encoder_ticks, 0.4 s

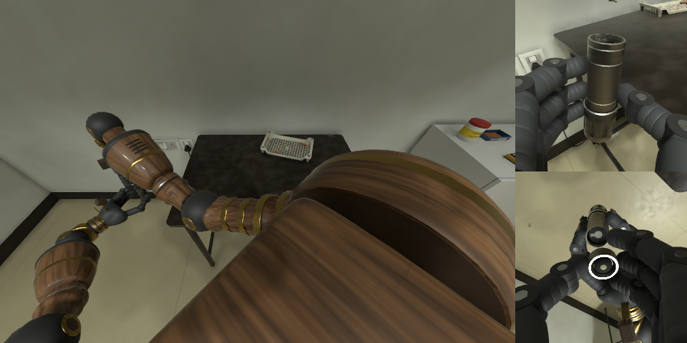R joints 53 -19 63 -7 -107 -164, 708 -34 177, 15 12 -98, -99 8 -14, 23, tips 0 -20 145, 23 14 146, 0 21 147, -23 14 146. L joints 48 -3 24 87 -73 -28, 725 -25 85, 23 -97 -10, -96 -21 -18, 21, tips 0 21 144, 23 -18 146, 0 -18 146, -23 -20 146. Torso joints 683. Camera 106 -56 671, 47 -48 -74, -71 -70 0
2651,1835,2759,1969,832,178,23,0,-20,145,23,14,146,0,21,147,-23,14,146,2593,2013,2321,3042,1219,1732,21,0,21,144,23,-18,146,0,-18,146,-23,-20,146,683

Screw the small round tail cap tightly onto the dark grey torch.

2651,1835,2756,1970,836,172,7,0,-12,143,23,13,146,0,11,144,-23,13,146,2596,2013,2316,3043,1219,1730,7,0,-11,128,23,0,139,0,-1,139,-23,-1,140,683
